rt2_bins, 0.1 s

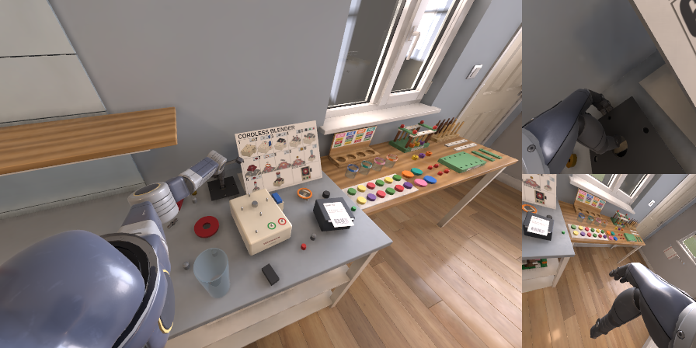R 400 -377 341, 0 0 -100, 100 0 0, 96, tips 15 -12 123, 21 106 124, 4 106 125, -13 107 122, -28 104 102. L 634 556 23, 0 0 -100, -67 -75 0, 46, tips 15 -16 125, 23 -76 126, 6 -76 126, -10 -42 56, -22 -41 51. Base. Head 28 39. Camera 108 41 656, 68 37 -64, 48 -88 0

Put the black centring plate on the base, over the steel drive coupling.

0 128 128 128 128 128 128 0 128 128 128 128 128 128 128 128 128 128 128 128 128 128 128 128 128 128 128 128 128 173 128 128 128 128 128 128 128 128 128 128 128 128 128 128 128 128 128 128 128 128
